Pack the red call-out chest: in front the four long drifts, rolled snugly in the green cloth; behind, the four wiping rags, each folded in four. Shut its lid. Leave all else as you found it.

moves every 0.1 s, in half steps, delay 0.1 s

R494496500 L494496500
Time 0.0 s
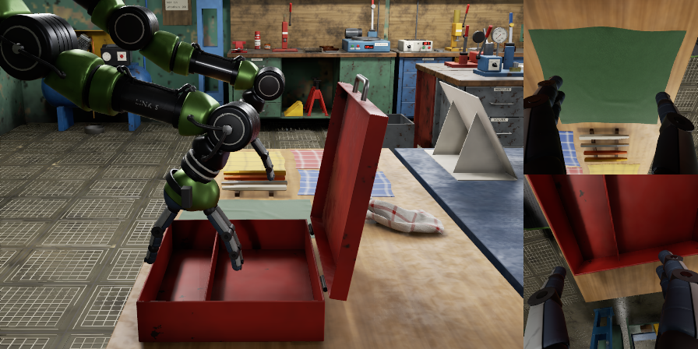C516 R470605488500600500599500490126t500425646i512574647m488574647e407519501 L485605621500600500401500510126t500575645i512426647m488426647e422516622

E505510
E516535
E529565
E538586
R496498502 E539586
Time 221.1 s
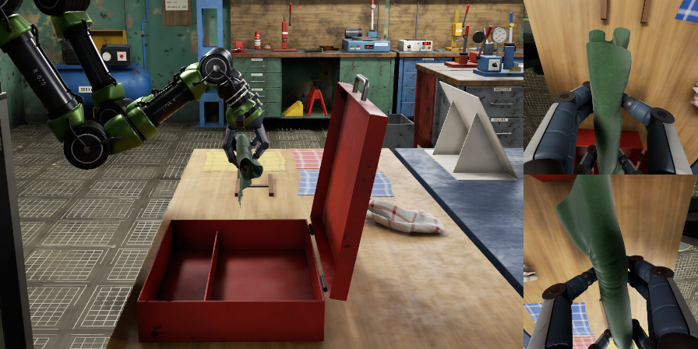C516 R487596618500600500400500501014t500484642i512515646m488515645e396580596 L486596651500600500600500499002t500510640i512491644m488490645e397580679

B500497500
B500496500
L496494499 B500496500
B500495500
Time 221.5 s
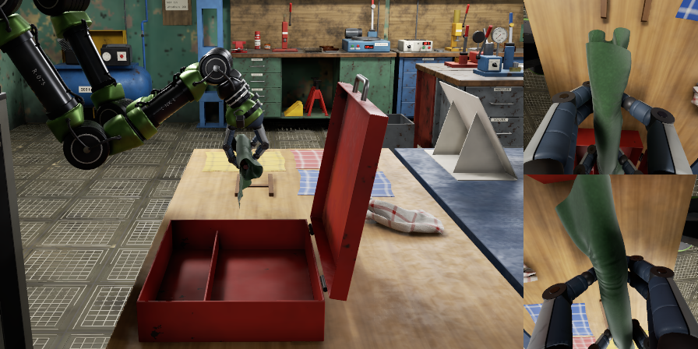C516 R487596617500600500400500501014t500484642i512515646m488515645e396580595 L486596650500600500600500499002t500510640i512491644m488490645e397580678

B500494500
B500493500
B500493500
B500492500
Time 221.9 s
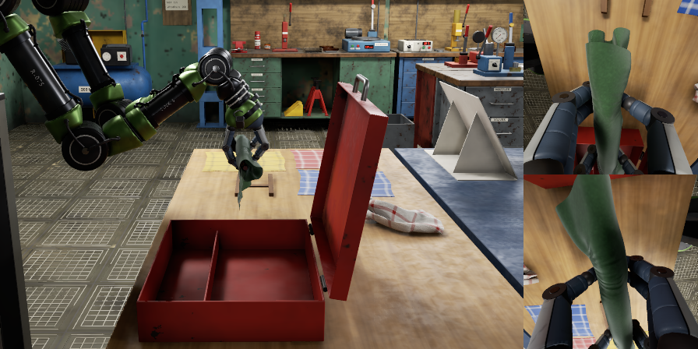C516 R487596614500600500400500501014t500484642i512515646m488515645e396580593 L486596647500600500600500499002t500510640i512491644m488490645e397580676

B500491500
B500490500
B500490500
B500490500
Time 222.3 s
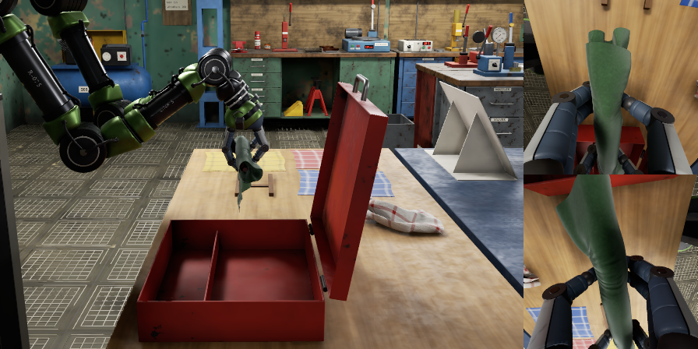C516 R487596610500600500400500501014t500484642i512515646m488515645e396580589 L486596643500600500600500499002t500510640i512491644m488490645e396580672

B500490500
B500489500
B500489500
B500489500
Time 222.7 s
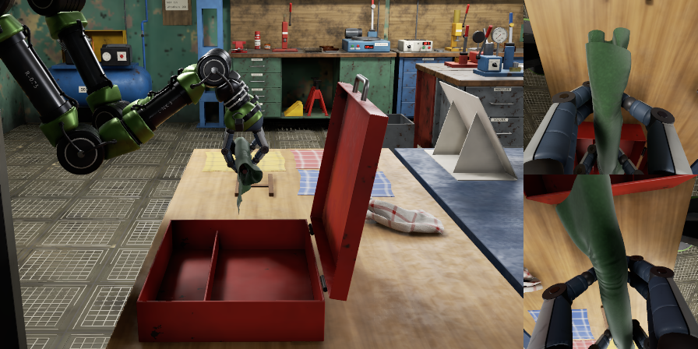C516 R487596606500600500400500501014t500484642i512515646m488515645e396580585 L486596639500600500600500499002t500510640i512491644m488490645e396580668

B500489500
B500488500
B500489500
B500489500
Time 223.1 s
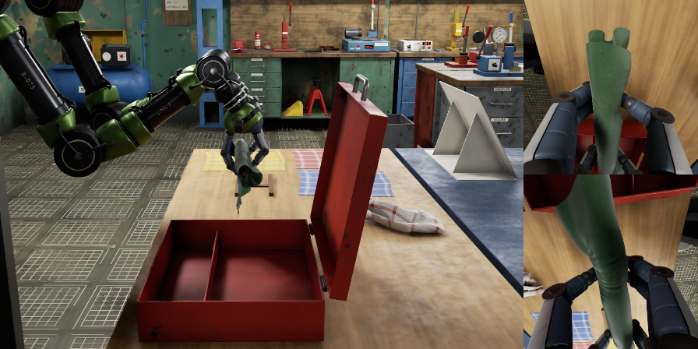C516 R487596601500600500400500501014t500484642i512515646m488515645e396580580 L486596634500600500600500499002t500510640i512491644m488490645e396580663

B500489500
B500489500
B500490500
B500491500
